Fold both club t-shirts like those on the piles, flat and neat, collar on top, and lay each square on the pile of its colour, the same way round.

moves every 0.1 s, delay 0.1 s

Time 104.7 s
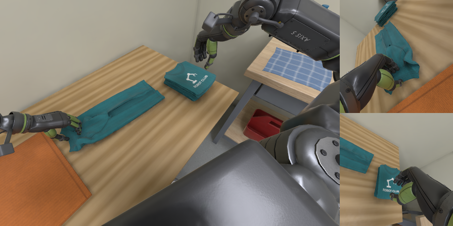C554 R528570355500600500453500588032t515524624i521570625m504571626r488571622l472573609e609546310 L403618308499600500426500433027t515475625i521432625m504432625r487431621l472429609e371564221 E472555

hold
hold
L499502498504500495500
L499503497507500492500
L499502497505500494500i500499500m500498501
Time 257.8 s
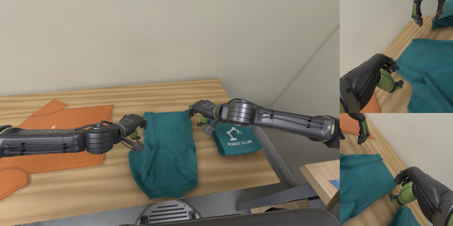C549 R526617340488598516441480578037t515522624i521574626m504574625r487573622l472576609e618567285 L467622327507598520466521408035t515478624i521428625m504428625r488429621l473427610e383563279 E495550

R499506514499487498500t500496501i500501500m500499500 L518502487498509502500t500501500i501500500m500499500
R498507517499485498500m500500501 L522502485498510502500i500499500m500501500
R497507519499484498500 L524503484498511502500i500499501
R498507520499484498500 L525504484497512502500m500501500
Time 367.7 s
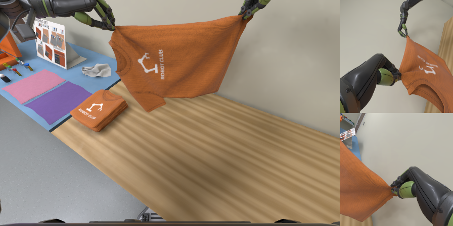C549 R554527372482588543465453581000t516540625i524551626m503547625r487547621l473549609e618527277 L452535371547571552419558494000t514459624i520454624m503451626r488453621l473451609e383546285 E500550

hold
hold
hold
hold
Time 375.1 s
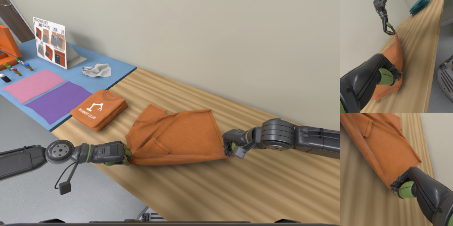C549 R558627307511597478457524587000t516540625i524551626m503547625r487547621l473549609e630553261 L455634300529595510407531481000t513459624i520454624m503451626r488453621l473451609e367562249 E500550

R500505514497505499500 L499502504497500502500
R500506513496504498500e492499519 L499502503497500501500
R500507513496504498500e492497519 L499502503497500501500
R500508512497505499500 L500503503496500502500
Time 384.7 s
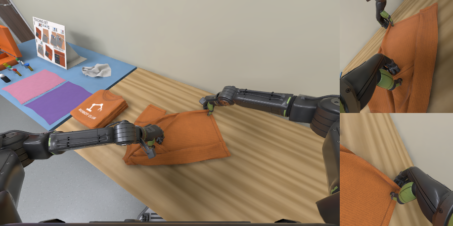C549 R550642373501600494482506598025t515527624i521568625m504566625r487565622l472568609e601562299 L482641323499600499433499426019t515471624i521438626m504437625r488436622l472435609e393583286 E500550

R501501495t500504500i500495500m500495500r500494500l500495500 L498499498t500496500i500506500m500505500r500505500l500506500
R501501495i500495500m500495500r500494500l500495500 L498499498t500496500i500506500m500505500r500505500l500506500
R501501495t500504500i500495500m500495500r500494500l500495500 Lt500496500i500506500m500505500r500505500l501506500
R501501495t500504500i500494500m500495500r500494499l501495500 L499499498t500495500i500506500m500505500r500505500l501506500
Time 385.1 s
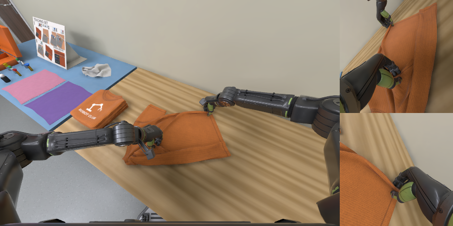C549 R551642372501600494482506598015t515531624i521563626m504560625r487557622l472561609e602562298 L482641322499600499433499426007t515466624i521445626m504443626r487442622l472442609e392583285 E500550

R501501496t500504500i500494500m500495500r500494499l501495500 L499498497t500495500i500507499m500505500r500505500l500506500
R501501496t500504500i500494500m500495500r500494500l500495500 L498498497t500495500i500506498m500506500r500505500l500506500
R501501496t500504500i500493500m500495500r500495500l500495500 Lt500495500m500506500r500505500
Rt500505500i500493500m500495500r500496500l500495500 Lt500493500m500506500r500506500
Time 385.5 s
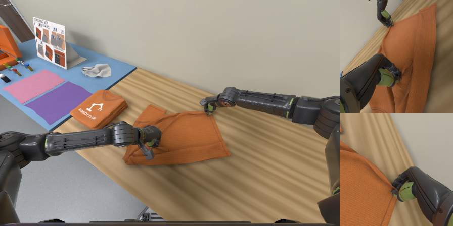C549 R551642371501600494482507598006t515535624i521557626m504554626r487550622l472555609e603562298 L481641322499600499433499425000t515463625i522450625m504449626r487448622l472449610e392583285 E500550

Rt499505500i500492499m500494500l500495500 Lt501492499i499503499m500504499
Rt499506500i500492498m500494500l500496500 Lt501491499
R501499498t499506500 L500497501499499500500t501491497i499501500m500505498
R501497498t500506498m501497498 L500495502499498501500t501483494i499505498m501507497
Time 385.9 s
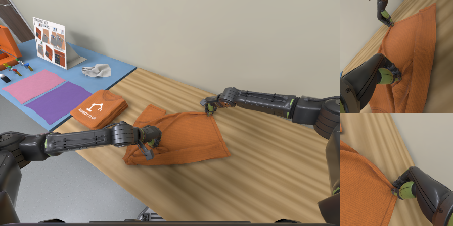C549 R551642371501600493482507598000t515537625i521552626m503549627r487547622l472550609e603562298 L481641322499600499433498425000t515460626i521451625m504450627r487453622l472451609e392583285 E500550

R501495498t501515495i499490496m501495497 L500492503499497501500t502474490i499511495m501509495e503494507
R500493498t502522491i498486495m501493496 L501491504499497501500t502474490i499512495m501509495
R500492498t502525490i498485494m501492496 L500490504498496502500
R500492498 L500490505498496502500
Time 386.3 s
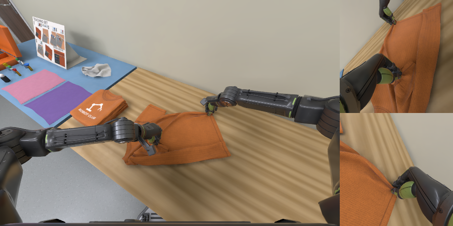C549 R551640370502600493482507598000t515538625i521550626m504548626r487547622l472549609e604561297 L481638323497600497437496423000t516456625i524450626m503451627r487453622l472451609e393581287 E500550

R500493498 L499492504499497501500
R499494499 L499494503499498501500
R499496499i495488495 L500496501
hold
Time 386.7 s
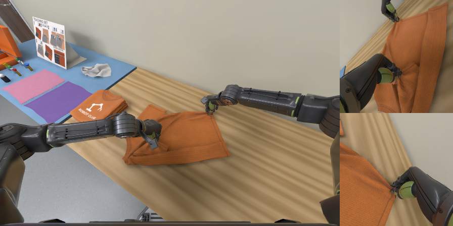C549 R551638370502600493482507598000t515538625i524549625m504548626r487547622l472549609e604560297 L481635325496600494440493420000t516454624i524449626m503452626r487453622l472451609e394579289 E500550

hold
Ri500486494
hold
hold
hold
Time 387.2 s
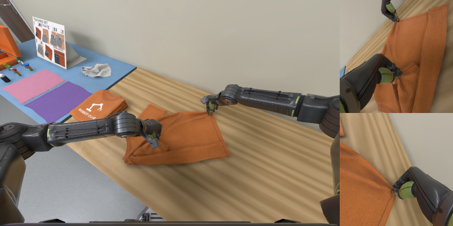C549 R551638370502600493482507598000t513539625i517550625m504548626r487547622l472549609e604560297 L481634325496600494440493420000t516454624i524449626m503452626r487453622l472451609e394579290 E500550

hold
L499499501500499500500
L499499503499497501500
L500500507497495502500
L500500510496494503500
L499500511495494503500
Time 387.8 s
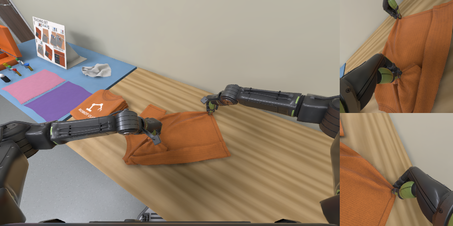C549 R551638370502600493482507598000t513539625i517550625m504548626r487547622l472549609e604560297 L481635328494599491445489417000t516454624i524449626m503452626r487453622l472451609e396579291 E500550

L499501512495494503500
L499503512495494503500
L499505511495495503500
L499504508496496503500
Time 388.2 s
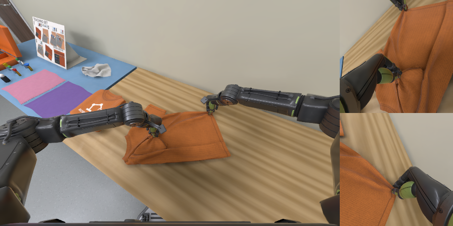C549 R551638370502600493482507598000t513539625i517550625m504548626r487547622l472549609e604560296 L480636333491598482453480414000t516454624i524449626m503452626r487453622l472451609e400579295 E500550

L499502505497497502500
L499500502
hold
hold
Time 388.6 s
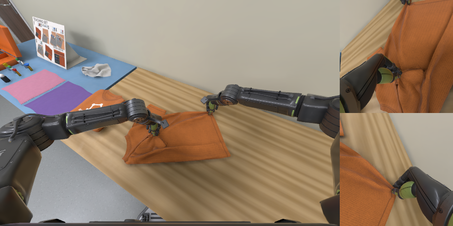C549 R551638370502600493482507598000t513539625i517550625m504548626r487547622l472549609e604560296 L480637335489597478457476413000t516454624i524449626m503452626r487453622l472451609e403579296 E500550

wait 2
L500500500502501499500t501484494i496511496m502504497r500497500l499498500
L500501501504502498500t500499498i497501498m501493499r500493500l498491501
L500502502506502497500t500513500i498485501m500485500r499483501l498483501
L501501504506503496500t498525501i499487499m500482500r500481500l500479500
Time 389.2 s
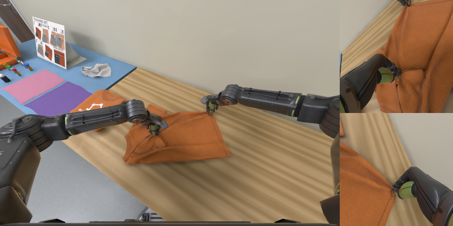C549 R551638370502600493482507598000t513539625i517550625m504548626r487547622l472549609e604560296 L480638335490598481455479413000t516453624i523447627m504450626r487451622l472448610e402579296 E500550

L501501504506503496500t499523500i501484500m501486499l501486499
L501500505507503496500i499490499m501489499r501491499l502492499
L501500506507503496500t500505499r500494500l501496499
L502500507506503497500m500497500
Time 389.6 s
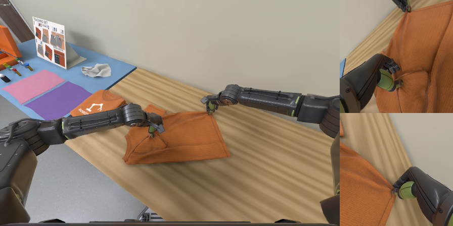C549 R551638370502600493482507598000t513539625i517550625m504548626r487547622l472549609e604560296 L481638338495599491450490414031t515477624i523431626m504432625r487432622l472429609e400581293 E500550

L502501508505503497500
L502500508505502497500
L501496505503501498500
L500490502e499493503
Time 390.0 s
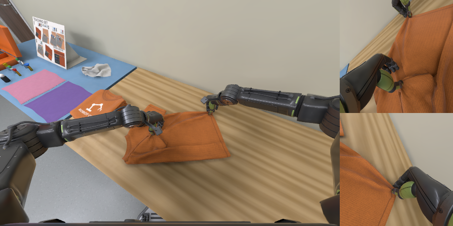C549 R551638370502600493482507598000t513539625i517550625m504548626r487547622l472549609e604560296 L482639342499600499446499416035t515478624i521428625m504428625r487428622l472426609e399582292 E500550

L499483503
L498478506
L497479512
L495483518
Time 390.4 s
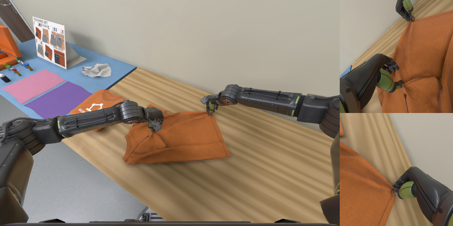C549 R551638370502600493482507598000t513539625i517550625m504548626r487547622l472549609e604560296 L482633344500600500446500416035t515478624i521428625m504429625r487428622l472426609e398579293 E500550

L493488525499499501500
L491490531498498501500
L490492535
L490494536499499501500
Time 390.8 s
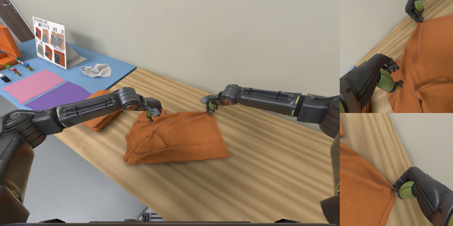C549 R551638370502600493482507598000t513539625i517550625m504548626r487547622l472549609e604560296 L479627355499600498448498415035t515478624i521428625m504429625r487428622l472426609e400574296 E500550

L491498535499499501500
L493500533500498501500e516493512
L494503533500498501500e519496512
L494506532
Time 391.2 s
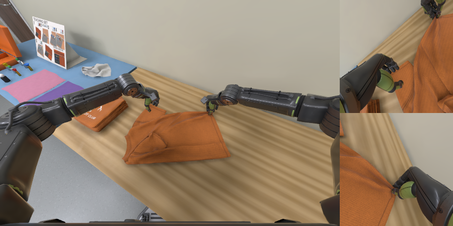C549 R551638370502600493482507598000t513539625i517550625m504548626r487547622l472549609e604560296 L475626370498600496449496414035t515478624i521428625m504429625r487428622l472426609e406572301 E500550

L495508527
L496508522500499500500
L498506515
L499503508
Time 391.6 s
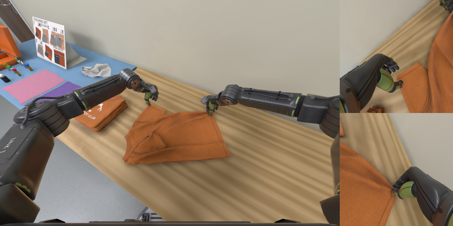C549 R551638370502600493482507598000t513539625i517551625m504548626r487547622l472549609e604560296 L473630382498600495450495413035t515478624i521428625m504429625r487428622l472426609e414573305 E500550

L499500503
L499499500
hold
hold
hold
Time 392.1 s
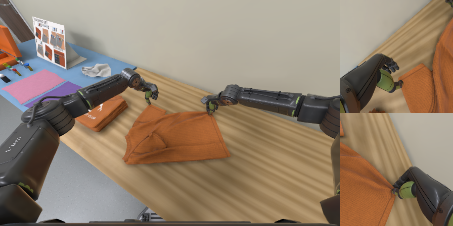C549 R551638370502600493482507598000t513539625i517551625m504548626r487547622l472549609e604560296 L473631385498600496451495413035t515478624i521428625m504429625r487428622l472426609e416573306 E500550

L499501499
L498503499
L498505498
L497508498
L497510498
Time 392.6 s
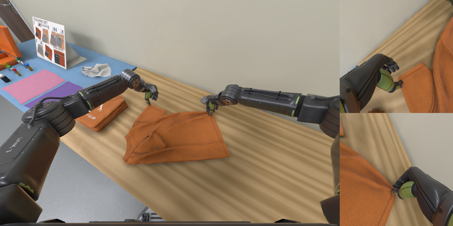C549 R551638370502600493482507598000t513539625i517551625m504548626r487547622l472549609e604560296 L472632385498600496451495413035t515478624i521428625m504429625r487428622l472426609e416574305 E500550

L497511498
L499511498
L499511499
L499510499
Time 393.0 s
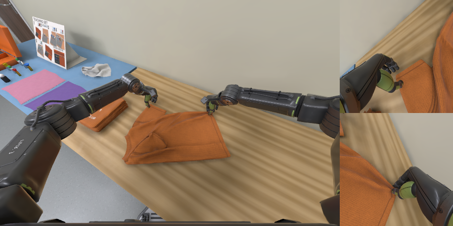C549 R551638370502600493482507598000t513539625i517551625m504548626r487547622l472549609e604560296 L471637385498600496451495413035t515478624i521428625m504429625r487428622l472426609e417576305 E500550

L500509498
L500506498
L500504499
hold
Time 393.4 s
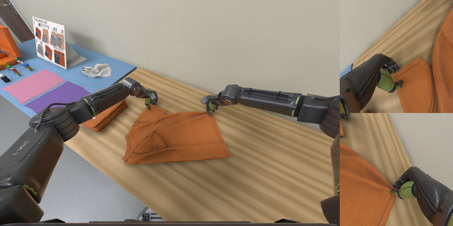C549 R551638370502600493482507598000t513539625i517551625m504548626r487547622l472549609e604560296 L471642385498600496451495413035t515478624i521428625m504429625r487428622l472426609e418578304 E500550

hold
hold
L499501497t500495500i500504500m500504500r500506500l500506500
L498501496
L498501496m500504500r500506500
